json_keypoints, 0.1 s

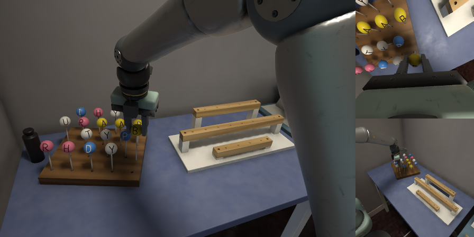R 568 155 175, 12 -4 -99, -51 -86 -3, 33. Base. Camera 45 266 543, 78 -35 -52, -37 -93 6
{"arm": {"points": [552.9, 159.3, 294.0, 581.1, 177.4, 175.8, 554.2, 131.9, 174.2]}, "base": [0.0, 0.0, 0.000]}

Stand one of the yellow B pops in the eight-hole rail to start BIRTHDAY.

{"arm": {"points": [563.0, 122.7, 326.9, 589.3, 142.1, 208.5, 567.2, 94.9, 207.4]}}
